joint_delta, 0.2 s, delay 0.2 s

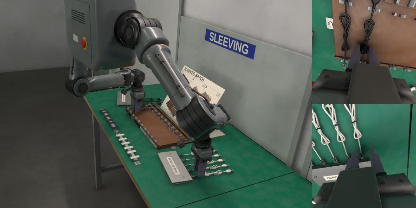R joints -6 60 -30 110 -65 -40 125, 260 -356 39, 0 0 -100, -30 -95 0, 30. L joints -16 -3 9 108 -13 -92 -6, 331 276 37, 0 0 -100, -16 -99 0, 20. Torso joints 559. Base. Camera -497 -1113 809, 52 75 -41, 83 -55 4

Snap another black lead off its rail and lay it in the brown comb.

L500500499500500501501515 B500500500
